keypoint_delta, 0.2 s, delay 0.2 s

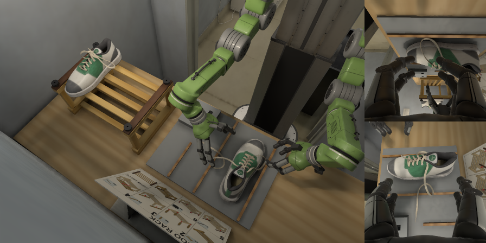R 94 869 383, 48 82 -32, -56 0 -83, 126, tips 19 -74 146, 18 73 147, -18 73 147, -18 -73 147. L 299 892 351, -47 83 32, -56 0 -83, 43, tips 18 29 146, 18 -29 146, -18 -31 147, -18 38 146. Base. Camera 1024, -4 87 49, 100 4 0

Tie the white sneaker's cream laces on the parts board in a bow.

R500500500490501485510501516t500512504i500483505m500483505r500517505 L500500500503500504497500496t500500500i500500500m500500500r500500500 B500500500
